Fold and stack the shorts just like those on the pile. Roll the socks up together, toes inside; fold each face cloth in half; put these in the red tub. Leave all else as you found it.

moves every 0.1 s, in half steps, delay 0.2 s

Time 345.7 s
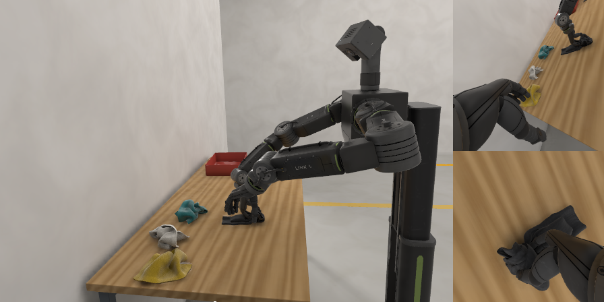C512 R525652613572568511432573490030t513517605i518560605m503559605r490560602l477561592e567560629 L505593481494600506567509426066t512500604i518422605m504421605r489421602l477420590e583533422

R494496503496504522500
R492496500496504520500t500499500i500503500m500503500r500503500l500503500
R490496501496504520500m500502500
R489496500496504520500t500499500i500502500m500503500r500502500l500502500
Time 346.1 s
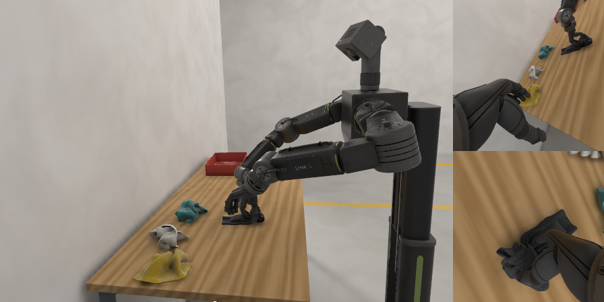C512 R523652613563577509424564491033t513516605i518561605m503561605r490562602l477564592e569557635 L505593481494600506567508426066t512500604i518422605m504421605r489421602l477420590e583533422

R490496501496504520500t500499500i500502500r500502500
R489496500498504518500t500498500i500502500m500502500r500502500l500502500
R490496501498504518500t500498500i500502500m500502500r500502500e502488511
R489496500498504518500t500498500i500502500m500502500r500502500l500502500
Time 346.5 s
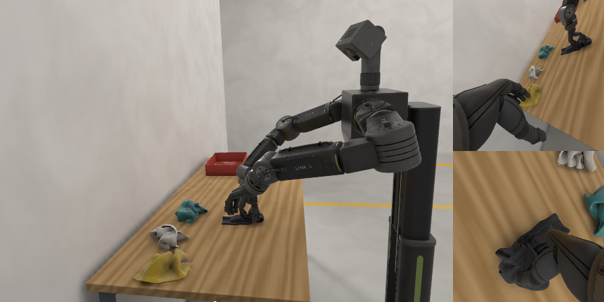C512 R521651613555583507417556491037t513514605i518564605m503564605r490565602l477566592e570556638 L505593481494600506567508426066t512500604i518422605m504421605r489421602l477420590e583533422

R489496500498504518500t500498500i500502500m500502500r500502500l500502500
R489496500498504518500t500498500i500502500m500502500r500502500l500502500
R487498501498504518500
R487498501499504517500i500502500r500502500l500501500
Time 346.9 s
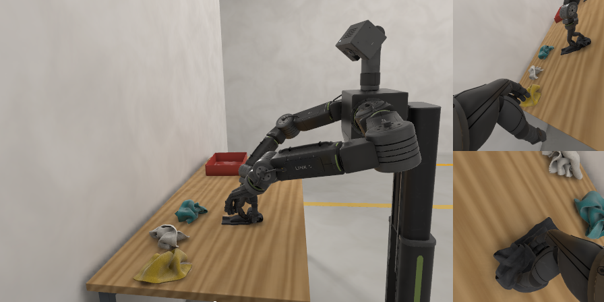C512 R519651612547588505412547493042t512512605i518566605m503567605r489567602l477569592e571554640 L505593481494600506567508426066t512500604i518422605m504421605r489421602l477420590e583533422

R484498501498504515500t500499500i500501500
R483498499498506515500i500501500m500501500l500501500
R483498499499506514500
R483500499499506514500t500499500i500501500m500501500l500501500
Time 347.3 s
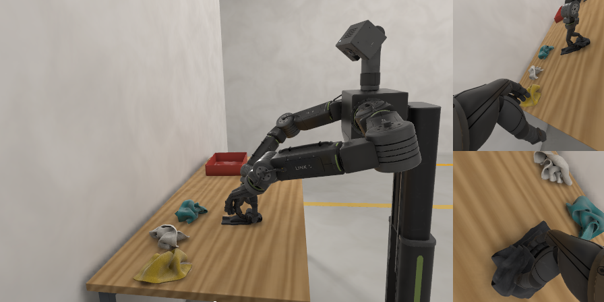C512 R516651612539592503408539494045t512511605i518568605m503568605r489569602l477570592e571554641 L505593481494600506567508426066t512500604i518422605m504421605r489421602l477420590e583533422

R483500499499506514500
R483500499499506514500i500501500m500501500r500501500l500501500
R483498499501506516500
R485498498499506514500
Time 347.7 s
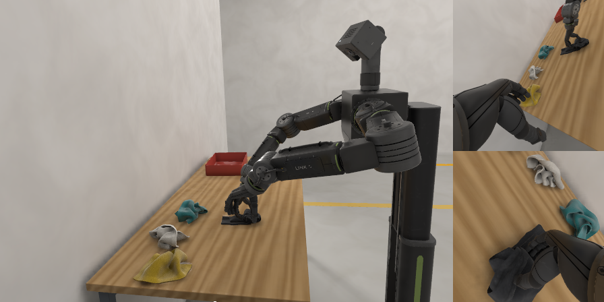C512 R512651612532595501405532497047t512510605i518569605m503569605r489569602l476571592e572554641 L505593481494600506567508426066t512500604i518422605m504421605r489421602l477420590e583533422

R489498500500506511500
hold
hold
hold
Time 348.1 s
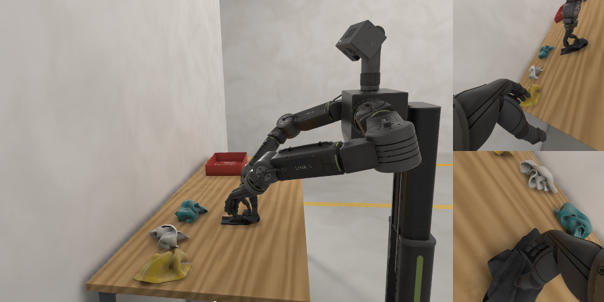C512 R510651612526597500403526500048t512509605i518569605m503569605r489570602l476572592e572555641 L505593481494600506567508426066t512500604i518422605m504421605r489421602l477420590e583533422

R503500500t501500500
hold
hold
hold
hold
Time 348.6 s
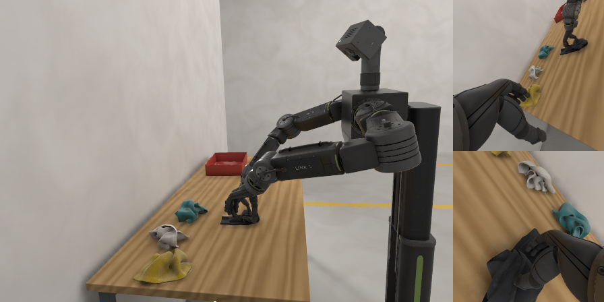C512 R509651612525597500403525501048t513509604i518569605m503569605r489570602l476572592e572555641 L505593481494600506567508426066t512500604i518422605m504421605r489421602l477420590e583533422

hold
hold
hold
Rt500500499
hold
hold
hold
hold
Rt500500501
hold
hold
Rt500501500
hold
hold
hold
hold
hold
hold
Rt500501500
hold
hold
hold
hold
hold
hold
hold
hold
hold
hold
hold
hold
hold
Rt500501500
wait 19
R504494502500500503500i500501500m500501500r500501500l501501500
R504488502500500506500t500499501i500502500m500502500r500502500l501502500e500490506
R504480502500500508500
R507474502500500511500t500497500i500502500m500502500r500502500l500501500
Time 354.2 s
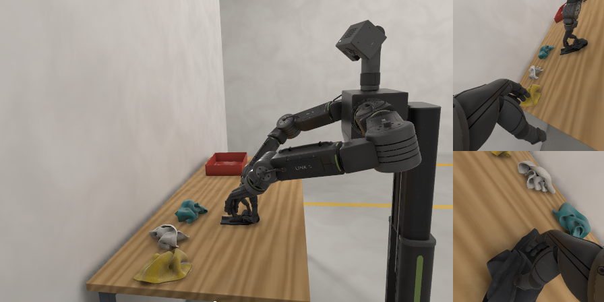C512 R509651612525597500403525501048t513509604i518570605m503570605r489570602l477572592e572554641 L505593481494600506567508426066t512500604i518422605m504421605r489421602l477420590e583533422

R510466502499500517500t500497499i500503500m500503500r500503500l500502499
R511460500499502520500t500495499i500505500m500504500r500504500l500503499
R515458502499502525500m500505500r500505500l500504499
R517460501499502528500t500498500i500502500m500502500r500502500l499503499
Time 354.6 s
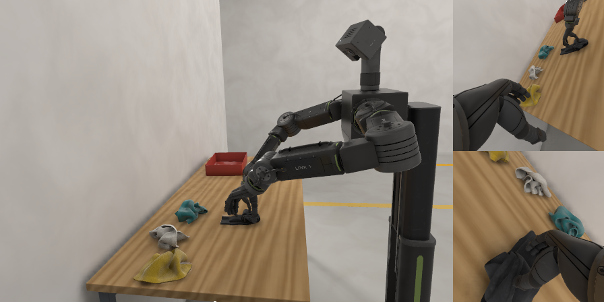C512 R510647612518598500402518501054t512506605i518572605m503573605r489573602l477574592e575552645 L505593481494600506567508426066t512500604i518422605m504421605r489421602l477420590e583533422

R520468501500502533500t500496500i500503500m500504500r500504500l499504498
R520476501500504535500t500498500m500502500r500502500l500502499
R524486500501504537500t500495500i500505500m500505500r500504500l500504498
R525490501501504537500t500498500i500502500m500502500r500502500l501500500e551536526
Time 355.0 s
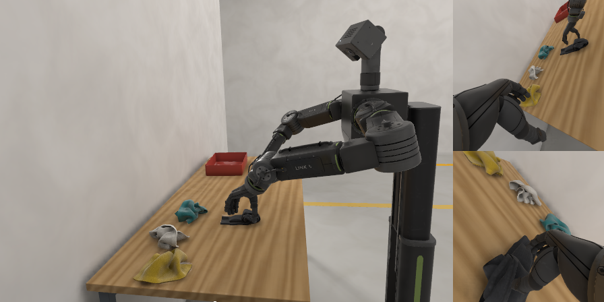C512 R512641612503600500400503502062t512502604i518577606m503577605r489577603l477578590e582553652 L505593481494600506567508426066t512500604i518422605m504421605r489421602l477420590e583533422

R528492501501504537500t500495500i500504500m500504500r500504500l500502499
R530494500501504537500t500498500l500501500
R533496500501504537500t500496500i500504500m500505500r500505500l500503499
R535498500500504535500m500502500r500502500
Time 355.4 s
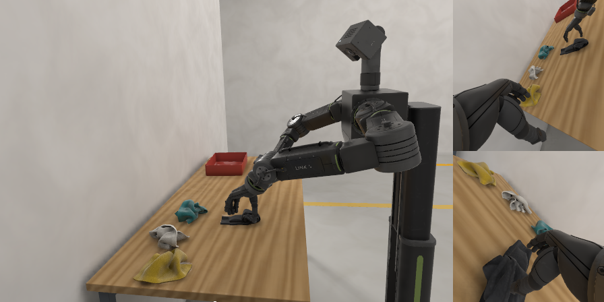C512 R515639612483599501401483504071t512498604i518581606m503581605r489581603l477580589e590559656 L505593481494600506567508426066t512500604i518422605m504421605r489421602l477420590e583533422

R533498500500502533500t500496500i499503500m500504500r500504500l500504498
R531500501500502530500
R527500500500502524500i500502500
R521500499501502518500
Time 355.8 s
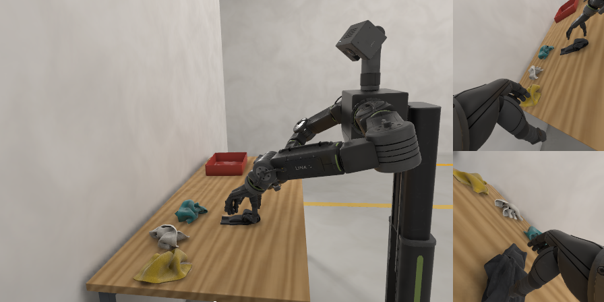C512 R519639612465594502406465506079t512493604i518585605m503585605r489585603l477584588e598565658 L505593481494600506567508426066t512500604i518422605m504421605r489421602l477420590e583533422

R514500501
hold
R504500502500500503500
hold
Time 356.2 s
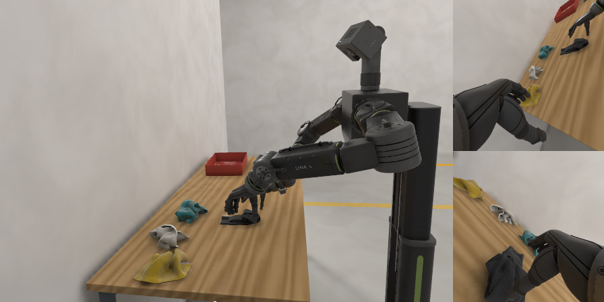C512 R521639612457590503410457507081t512492604i518585606m503586605r489587603l477585587e601567658 L505593481494600506567508426066t512500604i518422605m504421605r489421602l477420590e583534422

hold
R503498500
hold
R504498499 B501500500
R507500499 B502500500
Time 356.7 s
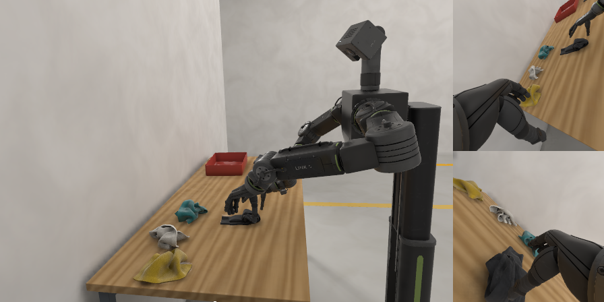C512 R522639612456590503410456507081t512492604i518585606m503586605r489587603l477585587e601568658 L505593481494600506567508426066t512500604i518422605m504421605r489421602l477420590e583534422

R510500499 B504500500
R513500499 B505500500
R517500498 B507500500
R521500497e504496504 B509500500
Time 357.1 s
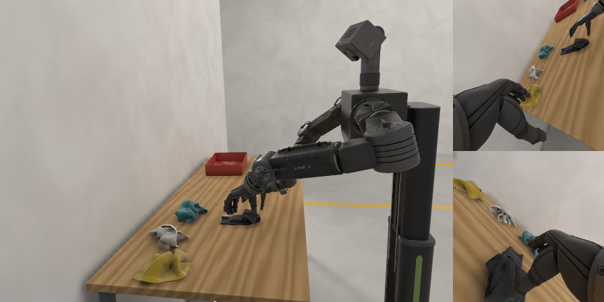C512 R521639612456590503410456507081t512492604i518585606m503586605r489587603l477585587e600568659 L504593481494600506567508426066t512500604i518422605m504421605r489421602l477420590e582534422

R527500497 B510500500
R528500496 B511500500
R533498494 B512500500
R537498493 B513500500
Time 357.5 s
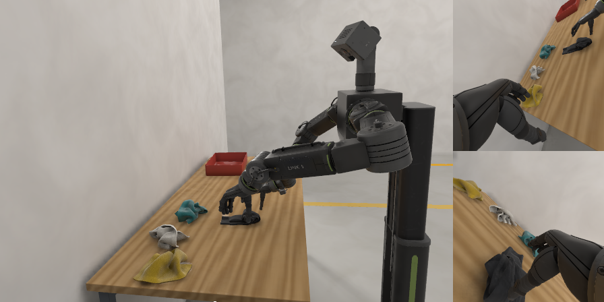C512 R521639612456590503410456507081t512492604i518585606m503586605r489587603l477585587e598567660 L500593482494600506567508426066t512500604i518422605m504421605r489421602l477420590e578534423

R539498492 B514500501
R541500492 B515500501
R544500492 B516500500
R544500492 B516500500
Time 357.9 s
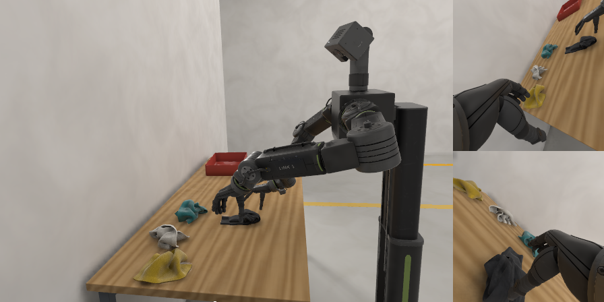C512 R520639612456590503410456506081t512492604i518585606m503586605r489587603l477585587e594568663 L494593483494600506567508426066t512500604i518422605m504421605r489421602l477420590e572534424

R546500491 B517500500
R547500492e515500505 B517500500
R547500492e513498505 B517500500
R547500492 B517500500
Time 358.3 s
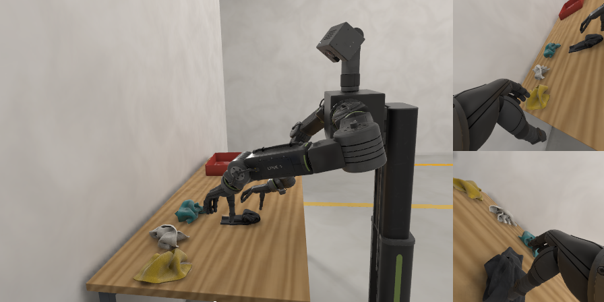C512 R520639612456590503410456507081t512492604i518585606m503586605r489587603l477585587e591568665 L487593485494600506567508426066t512500604i518422605m504421605r489421602l477420590e565534426

R547498489 B517500500
R546500491 B516500500
R544500492 B515500500
R543498493 B515500500
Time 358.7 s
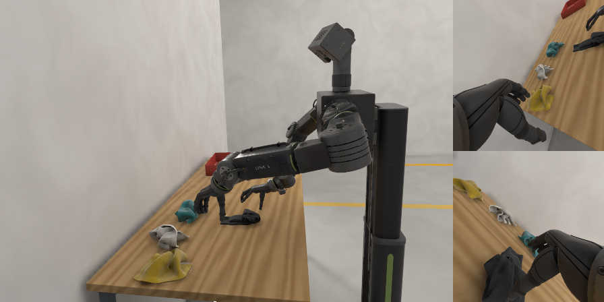C512 R520639612456590503410456506081t512492604i518585606m503586605r489587603l477585587e586568667 L480593486494600506567508426066t512500604i518422605m504421605r489421602l477420590e558533427

R541498492 B514500501
R539498492 B513500501
R537500493 B512500500
R534500493 B512500500
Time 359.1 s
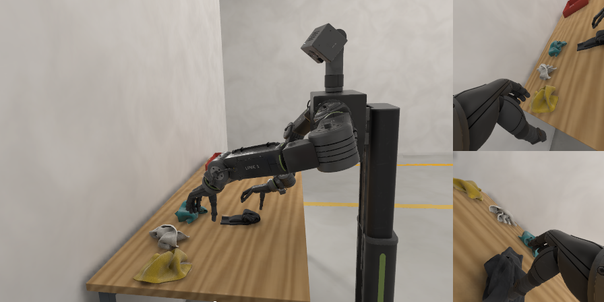C512 R520639612456590503410456506081t512492604i518585606m503586605r489587603l477585587e583569669 L474593487494600506567508427066t512500604i518422605m504421605r489421602l477420590e553533429

R530500494 B510500500
R526500495500502500500 B509500500
R524500497 B507500500
R520498498 B506500500
